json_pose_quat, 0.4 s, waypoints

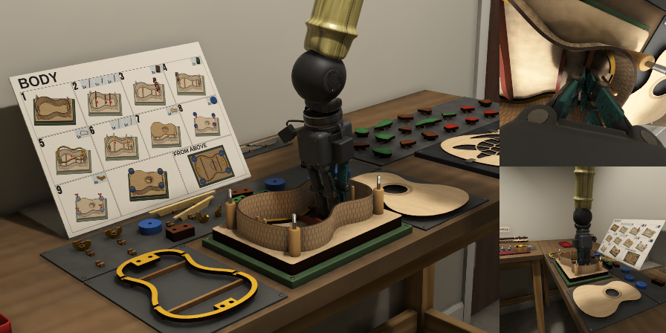R 559 -154 926, -3 -12 -99, -23 -97 12, 6. Base. Camera -68 938 1437, 56 -76 -33, -81 -58 -4
{"arm": {"position": [0.559, -0.154, 0.926], "rotation": [0.060, 0.991, -0.115, -0.009], "gripper": 0.006}, "base": [0.000, 0.000, 0.000]}

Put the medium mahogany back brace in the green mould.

{"arm": {"position": [0.559, -0.156, 0.922], "rotation": [0.007, 0.993, -0.115, -0.001], "gripper": 0.000}}
